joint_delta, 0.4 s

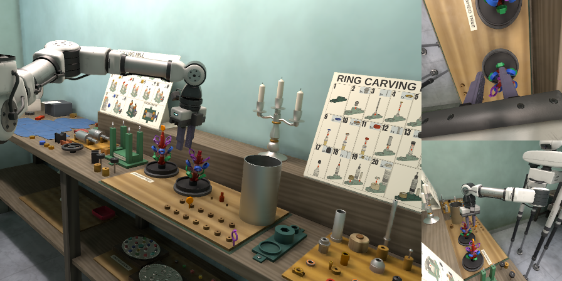R joints -38 104 94 93 81 92 40, 778 -51 154, 1 13 -99, 100 -6 1, 29. Torso joints 678. Camera -34 -705 461, 80 54 -27, 58 -81 7

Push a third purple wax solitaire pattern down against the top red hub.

R469485482498484486534500
